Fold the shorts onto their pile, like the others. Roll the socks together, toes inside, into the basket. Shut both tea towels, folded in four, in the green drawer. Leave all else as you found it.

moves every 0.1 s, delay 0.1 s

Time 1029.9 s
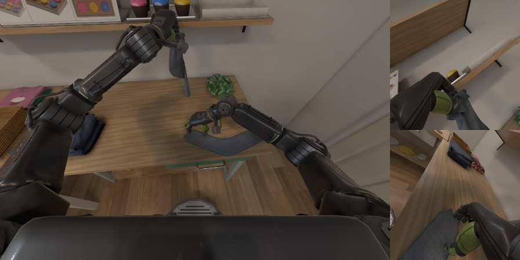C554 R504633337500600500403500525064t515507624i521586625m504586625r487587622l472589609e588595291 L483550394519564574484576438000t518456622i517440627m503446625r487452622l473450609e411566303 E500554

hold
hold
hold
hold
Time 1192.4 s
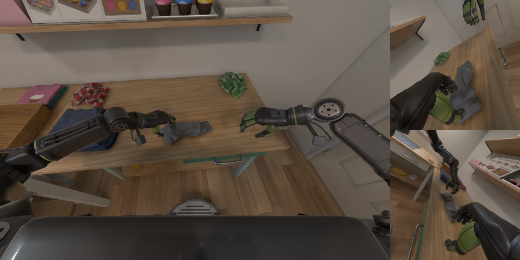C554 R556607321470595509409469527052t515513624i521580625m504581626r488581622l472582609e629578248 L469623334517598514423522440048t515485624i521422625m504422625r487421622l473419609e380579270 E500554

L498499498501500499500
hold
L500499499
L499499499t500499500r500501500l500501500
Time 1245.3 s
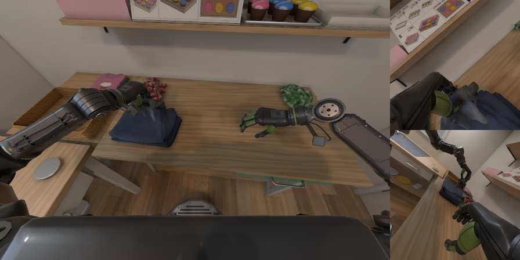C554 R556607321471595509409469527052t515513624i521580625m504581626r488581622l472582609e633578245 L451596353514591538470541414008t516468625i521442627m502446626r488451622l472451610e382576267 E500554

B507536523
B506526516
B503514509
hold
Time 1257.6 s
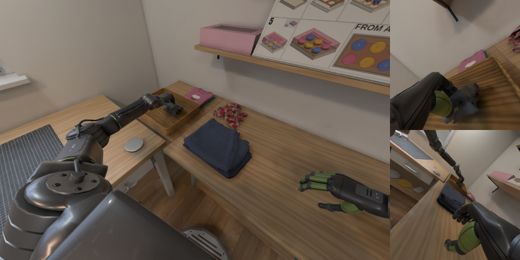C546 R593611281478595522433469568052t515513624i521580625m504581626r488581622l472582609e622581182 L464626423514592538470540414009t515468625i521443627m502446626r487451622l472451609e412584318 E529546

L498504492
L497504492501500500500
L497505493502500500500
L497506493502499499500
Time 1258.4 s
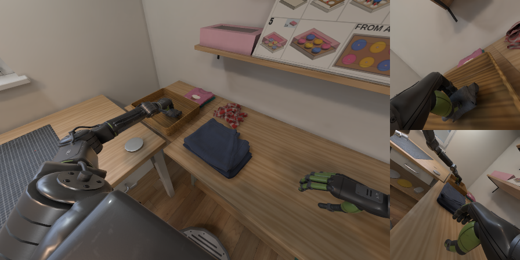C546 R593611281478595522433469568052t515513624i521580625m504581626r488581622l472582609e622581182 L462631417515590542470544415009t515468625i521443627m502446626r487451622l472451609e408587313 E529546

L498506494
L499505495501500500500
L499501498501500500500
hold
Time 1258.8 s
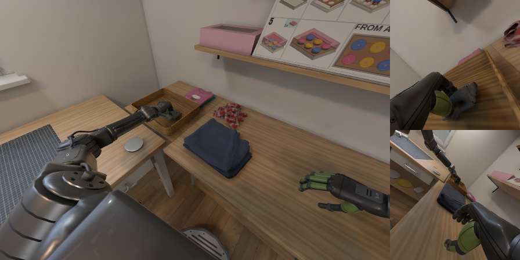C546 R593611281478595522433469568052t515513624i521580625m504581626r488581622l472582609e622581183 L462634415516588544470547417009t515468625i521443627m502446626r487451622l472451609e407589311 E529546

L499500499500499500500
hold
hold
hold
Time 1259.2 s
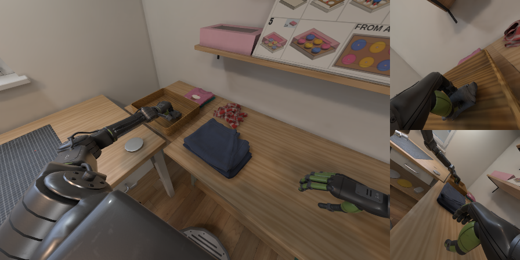C546 R593611281478595522433469568052t515513624i521580625m504581626r488581622l472582609e622581183 L461634415516588544471547417009t515468625i521443627m502446626r487451622l472451609e407590310 E529546

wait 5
L500499499
L500499498t504469487i499518493m502507496r500499499l499495501
L499499498t501491496i500499498m501491499r499486501l497485502
L499499498t500515500i500486499m501477499r500475501l499473501
L499498498t500522500i500481499m501481499r500474500l501474499
L500498497t501523500i500479498m501483499r501483499
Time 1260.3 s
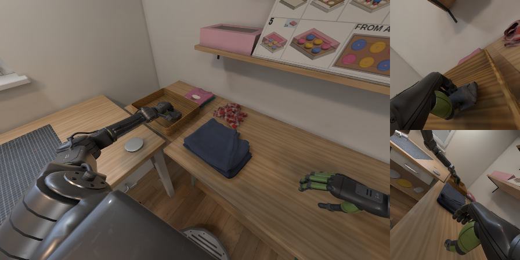C546 R593611281478595522433469568052t515513624i521580625m504581626r488581622l472582609e622581183 L461634415516588544471547416028t515474624i521433626m503430625r487431623l470430611e406590310 E529546

L499498497t500511499r501491499l502491498
L499497498499500500500t500502499i500495499m500496500l501495499e498494502
L499497498t500498500i500501500e498493503
L500497498i500502501
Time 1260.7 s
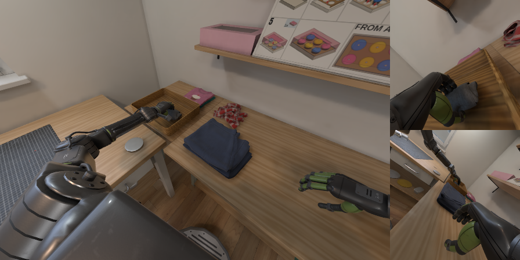C546 R593611281478595522433469568052t515513624i521580625m504581626r488581622l472582609e622581182 L461634414516589543471546416057t515489624i521417625m504418625r488418622l472417609e406589310 E529546

L500498497
L499498497500500501500
hold
L499498498
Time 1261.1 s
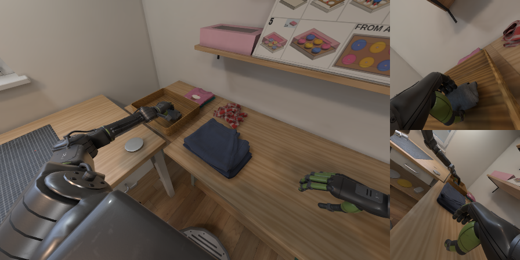C546 R593611281478595522433469568052t515513624i521580625m504581626r488581622l472582609e622581182 L461633413515589543471546416055t515488624i521418626m504418625r488418622l472416609e405588310 E529546

L499498497
hold
hold
L500498499
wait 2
L499492497498500501500
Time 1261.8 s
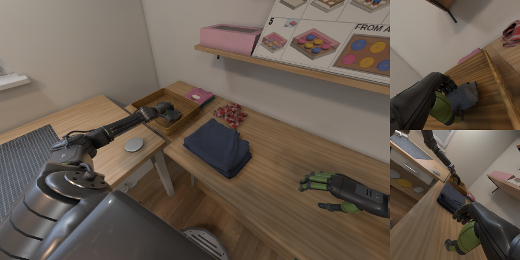C546 R593611281478595522433469568052t515513624i521580625m504581626r488581622l472582609e622581182 L461633413515589543471545416055t515488624i521418626m504418625r488418622l472416609e404588309 E529546

L499486496495500502500
L499484495494500502500
L499484496495501502500
L501483497495501501500
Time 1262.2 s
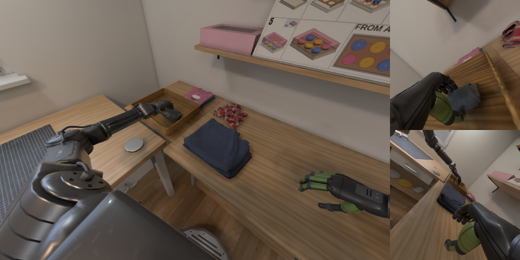C546 R593611281478595522433469568052t515513624i521580625m504581626r488581622l472582609e622581182 L460629411513592538470540413055t515488624i521418626m504418625r488418622l472416609e403583311 E529546

L502481499495501501500
L502481501496502502500
L502481501496502502500
L503482500495501501500
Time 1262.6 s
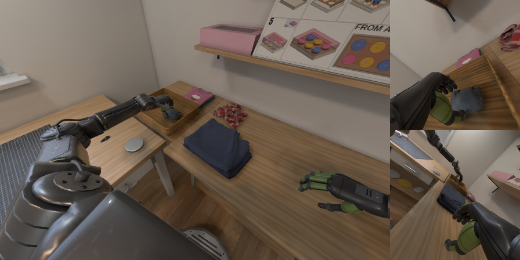C546 R593611281478595522433469568052t515513624i521580625m504581626r488581622l472582609e622581182 L461622411511594531467533412055t515488624i521418626m504418625r488418622l472416609e403578313 E529546

L504481500496502501500
L508482500497503502500
L511483500497503502500
L513483500497504501500
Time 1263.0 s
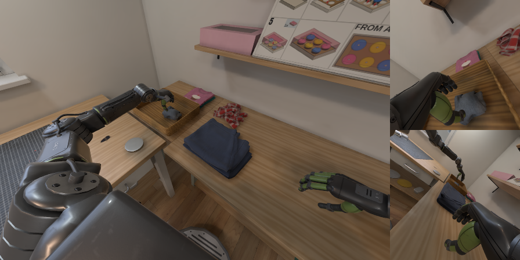C546 R593611281478595522433469568052t515513624i521580625m504581626r488581622l472582609e622581182 L463615411510596525464527411055t515488624i521418626m504418625r488418622l472416609e405575316 E529546

L514483499497504501500
L514483499497504501500
L513484499498503501500
L508490499499502501500
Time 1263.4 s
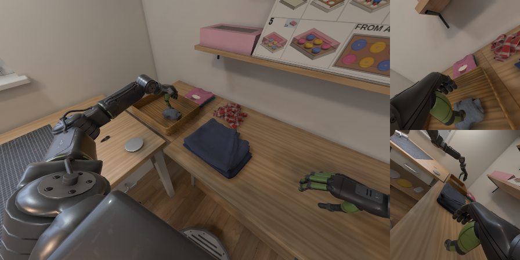C546 R593611281478595522433469568052t515513624i521580625m504581626r488581622l472582609e622581182 L469608411510598520458522412055t515488624i521418626m504418625r488418622l472416609e409575320 E529546

L502496499
hold
hold
hold
B500500501
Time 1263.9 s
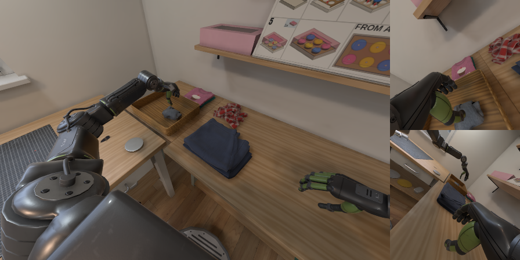C546 R593611281478595522433469568052t515513624i521580625m504581626r488581622l472582609e622581182 L471606411509598518456520412055t515488624i521418626m504418625r488418622l472416609e411574321 E529546

B504501511
B509502528
B514502544
L500501502 B517503552
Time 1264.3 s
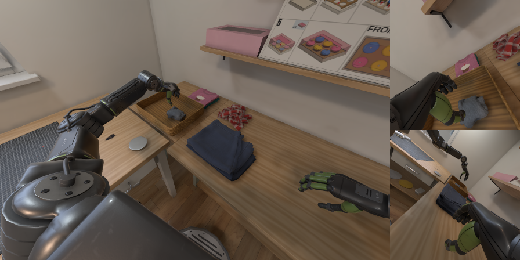C546 R593611282478595522433469568052t515513624i521580625m504581626r488581622l472582609e621581181 L471605412509598519456521412055t515488624i521418626m504418625r488418622l473416609e412575323 E529546

B516503548
B512502536
B505501517
hold
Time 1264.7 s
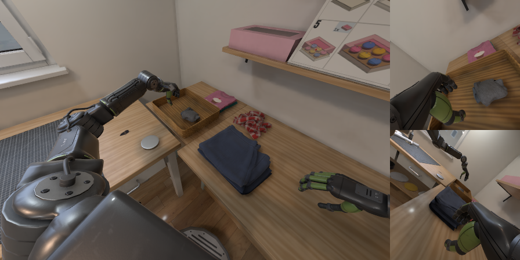C546 R593611281478595522433469568052t515513624i521580625m504581626r488581622l472582609e622581181 L470606411509598518456520412055t515488624i521418626m504418625r488418622l472416609e410574319 E529546

hold
hold
hold
hold
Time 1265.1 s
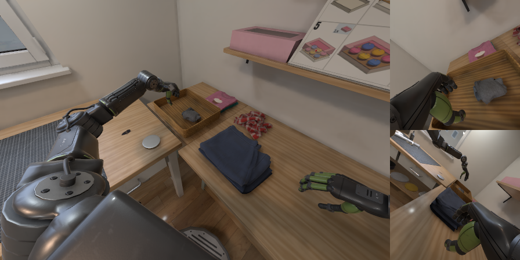C546 R593611281479595522433469568052t515513624i521580625m504581626r488581622l472582609e622581183 L471605412509598519456521412055t515488624i521418626m504418625r488418622l472416609e411574322 E529546

hold
hold
hold
hold
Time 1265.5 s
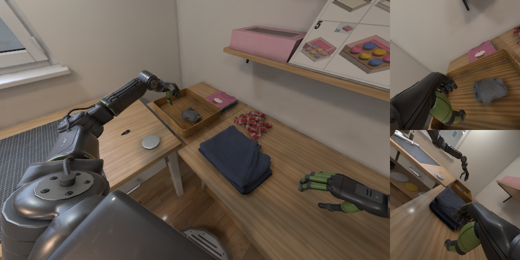C546 R593611281478595522433469568052t515513624i521580625m504581626r488581622l472582609e622581182 L471606411509598518456520412055t515488624i521418626m504418625r488418622l472416609e411574321 E529546

R499499510500506500500t500501500i500499500m500499500r500499500l500499500 L507497495500503500500
R498498522500512500500 L515496491501505500500
R497497526500513500500 L518495489501506499500
R497497526500514500500 L517495488500506499500
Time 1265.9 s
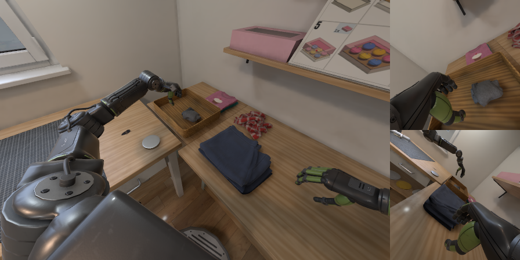C546 R592611288481595524441469575051t515514624i521580625m504580626r488580622l472582609e622583185 L475605409510598519452521415055t515488624i521418626m504418625r488418622l473416609e411575321 E529546

R497497525500514500500 L517494488500506500500
R497497525500514500500 L517494488501506500500
R497497525500514499500 L517494489501506499500
R497497525501514499500 L517495489501506499500
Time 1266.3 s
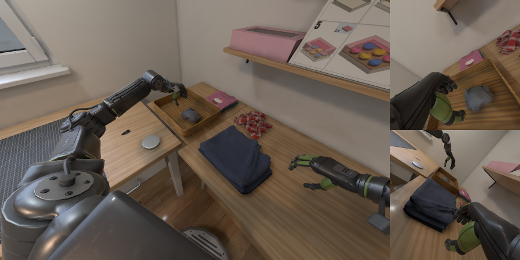C546 R591610299486596526458470586051t515514624i521579625m504580626r488580622l472582609e622587193 L482603404512598518445522420055t515488624i521418626m504418625r488418622l473416609e412575322 E529546

R497497525501514500500 L517494489501506499500
R497497525500514500500 L517494488500506500500
R498497525500514500500 L517494488500506500500
R498497525500514500500 L517495489501506499500
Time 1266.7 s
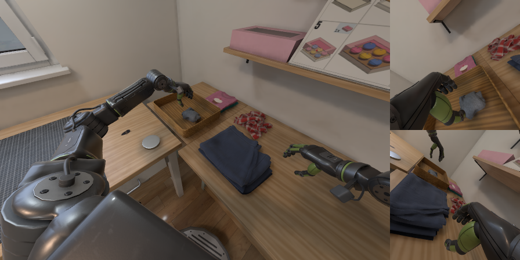C546 R590609312493596529478471593051t515514624i521579625m504580626r488580622l472582609e620594207 L491601399515597518437523426055t515488624i521418626m504418625r488418622l472416609e414576323 E529546

R497497525500513500500 L516495489501506499500
R496498526500513500500 L517495488500506499500
R497503529500512500500 L518497488500506499500
R497508533499510499500 L518499488501506500500
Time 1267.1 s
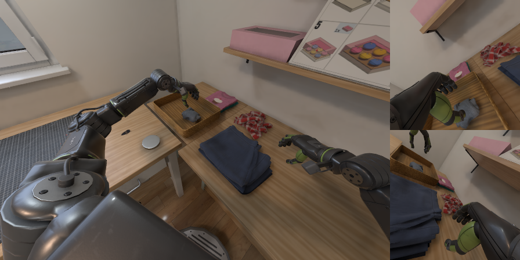C546 R589609322498596529495471596051t515514624i521579625m504580626r488580622l472582609e616598217 L498599395518597517432525431055t515488624i521418626m504418625r488418622l473416609e416576323 E529546

R497510535499509499500 L519500488501506500500
R497510535499509500500 L519500488500506499500
R498511534499509500500 L519499488500506499500
R498511534499509500500 L519499488501506499500
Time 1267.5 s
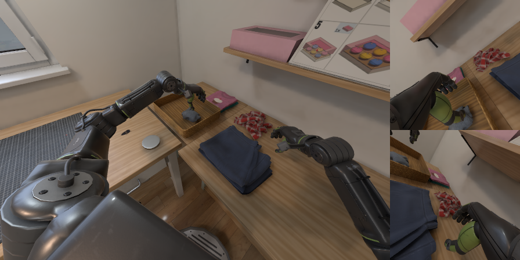C546 R588614340502596526510474596051t515514624i521579625m504580626r488580622l472582609e607601236 L507600390520597516425526438055t515488624i521418626m504418625r488418622l472416609e420578325 E529546

R497511534499509500500 L519499488501506500500
R497510535499509500500 L518500488501505500500
R497511535499508500500 L519500488500505499500
R498510534499508500500 L519500488500506499500e509501504
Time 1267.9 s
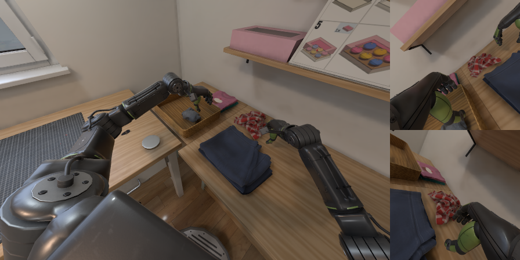C546 R587620356505597523522476595051t515514624i521579625m504580626r488580622l472582609e597601250 L515600385522596515421527445055t515488624i521418626m504418625r488418622l472416609e423580326 E529546

R498510534499509500500 L519499488501506499500
R498510532499509500500 L518499488501505499500
R499506520 L511498492500503500500
R500501506 L504498496500502500500
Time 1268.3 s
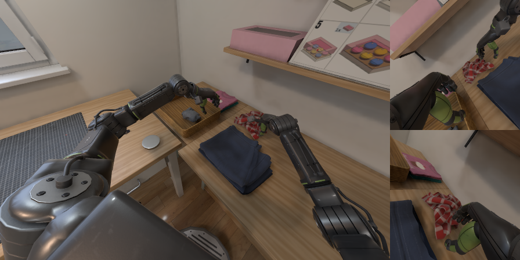C546 R586623368507598520532478592051t515514624i521579625m504580626r488580622l472582609e589597260 L522601381524596514417528451055t515488624i521418626m504418625r488418622l473416609e426580327 E529546

hold
hold
hold
hold
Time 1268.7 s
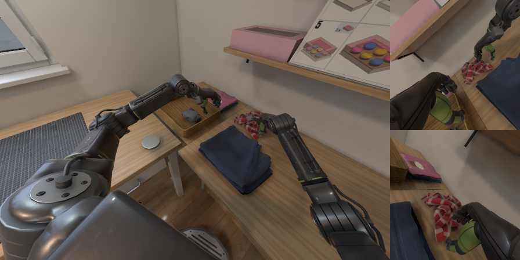C546 R587624369508597521533478592051t515514624i521579625m504580626r488580622l472582609e587596261 L522600381524596514417528452055t515488624i521418626m504418625r488418622l472416609e427580327 E529546

R501499498
hold
hold
hold
R501505500500502500500t500505500i500495500m500494500r500495500l500495500
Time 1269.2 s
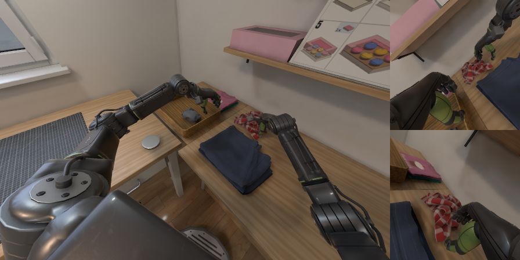C546 R587624368508597521533478592051t515514624i521579625m504580626r488580622l472582609e588596261 L522600381524596514417528452055t515488624i521418626m504418625r488418622l472416609e427580327 E529546

R501511501501503500500
R500514501501503500500t500501500i500499500m500499500r500496500
R500513500500503500500t501508499i500496499m500498499
R500513500500503500500t500500499i500499500m500499500
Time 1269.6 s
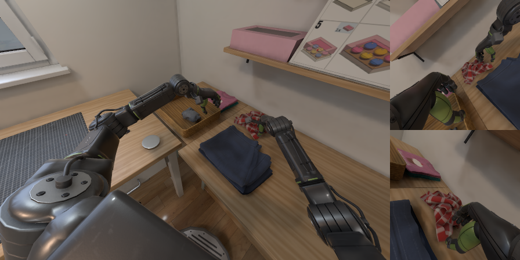C546 R587628369508597521536477591043t515518625i521575625m504575626r488576622l472577609e586597261 L522600381524596514417528452055t515488624i521418626m504418625r488418622l472416609e427580327 E529546

R500513500500503500500t500507499i500496499m500497499
R501513499t500498500i500501500m501500500
R500512499501501500500i500501500m500501500
R500513499t500497501
